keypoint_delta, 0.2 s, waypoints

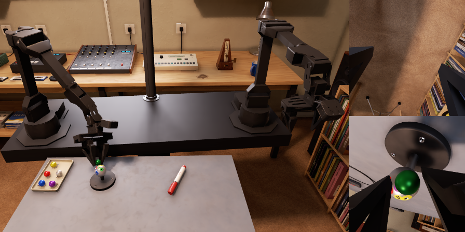R -277 618 649, 21 72 -66, 51 49 70, 31. L 392 449 616, 6 100 -1, 99 -6 8, 66. Camera 682, 0 54 84, 100 1 0

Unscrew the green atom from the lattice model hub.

R500500501499503504495498496 L500500500500500500500500500
